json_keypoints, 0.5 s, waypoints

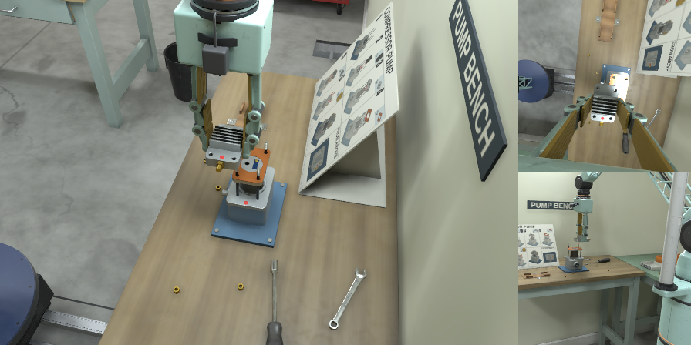R 874 141 226, -2 -1 -100, 100 0 -2, 57. Base. Camera 1027 -374 725, -12 67 -74, 98 20 2
{"arm": {"points": [876.5, 142.9, 346.3, 835.7, 141.4, 227.0, 913.2, 141.5, 225.7]}, "base": [0.0, 0.0, 0.000]}

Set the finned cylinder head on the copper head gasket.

{"arm": {"points": [910.9, 170.3, 328.4, 877.6, 169.5, 208.2, 945.4, 169.7, 208.5]}, "base": [0.3, 0.0, 0.000]}
